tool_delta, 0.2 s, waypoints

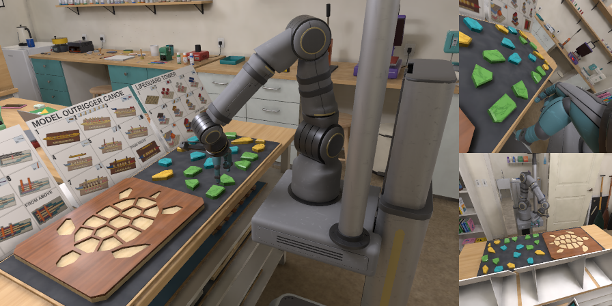R -37 495 880, 1 100 -1, 39 0 92, 41, tips 13 3 105, 13 76 105, 5 37 62. Base. Camera 589, -2 44 90, 100 4 0

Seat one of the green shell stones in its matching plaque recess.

R526559525500501525501t500500500i500500500m500500500 B500500500
